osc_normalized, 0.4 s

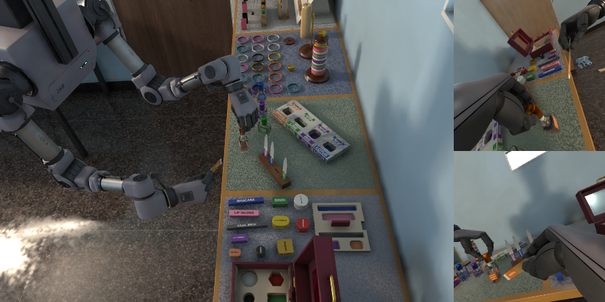R 548 -56 118, 10 91 -41, 96 3 29, 0, tips 15 40 124, 21 52 125, 5 50 125, -12 43 56, -28 40 51. L 585 169 127, 6 -7 -100, -73 67 -10, 11, tips 15 -32 123, 22 -62 125, 5 -55 125, -11 -52 122, -30 -54 110. Base. Camera 971 -648 1083, -32 56 -77, 92 38 -11

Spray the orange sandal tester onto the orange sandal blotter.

[0.000, 0.000, 0.000, 0.000, 0.000, 0.000, 1.00, 0.000, 0.000, 0.000, 0.000, 0.000, 0.000, 0.000, 0.000, 0.000, 0.000, 0.000, 0.000, 0.000, 0.000, 0.000, -0.003, 0.000, -0.004, 0.000, 0.000, 0.000, 1.00, 0.000, 0.000, 0.000, 0.000, 0.000, 0.000, 0.000, 0.000, 0.000, 0.000, 0.000, 0.000, 0.000, 0.000, 0.000, 0.000, 0.000, 0.000]
